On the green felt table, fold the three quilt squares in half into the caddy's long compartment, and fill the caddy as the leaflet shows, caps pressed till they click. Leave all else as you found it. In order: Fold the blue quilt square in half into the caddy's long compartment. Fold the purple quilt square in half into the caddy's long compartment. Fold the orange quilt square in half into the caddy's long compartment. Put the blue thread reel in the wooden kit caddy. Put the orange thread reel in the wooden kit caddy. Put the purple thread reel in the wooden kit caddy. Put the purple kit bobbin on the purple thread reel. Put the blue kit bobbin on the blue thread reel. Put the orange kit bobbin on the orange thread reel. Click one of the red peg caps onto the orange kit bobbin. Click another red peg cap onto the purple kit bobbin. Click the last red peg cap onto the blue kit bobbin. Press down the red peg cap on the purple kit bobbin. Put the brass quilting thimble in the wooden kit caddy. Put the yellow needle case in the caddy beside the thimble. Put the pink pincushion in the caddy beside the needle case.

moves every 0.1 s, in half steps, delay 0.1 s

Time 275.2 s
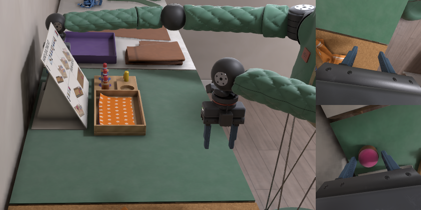C526 R405722778500600500600500510071e530658802 L553684564500600500599500510059e666639507

R504498502
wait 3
R506498501
hold
hold
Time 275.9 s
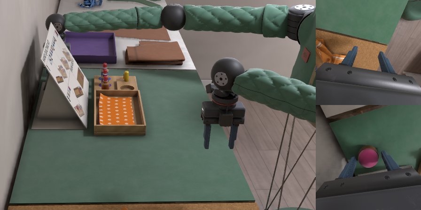C526 R406723778500600500600500510071e531659802 L553684564500600500599500510059e666639507

hold
R504498502498500501493
hold
R504496502500500500500
hold
